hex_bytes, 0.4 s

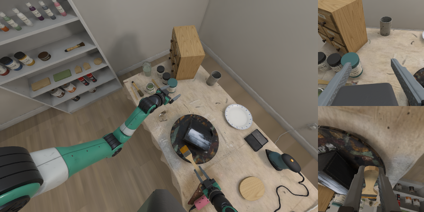R 237 737 -129, -16 83 53, -84 17 -52, 23. L 89 580 324, 58 54 61, 72 0 -69, 80. Base. Camera 851, 0 93 36, 100 0 0

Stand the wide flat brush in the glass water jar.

7A16B47818C184D46ABFF800800800800800800000800800800
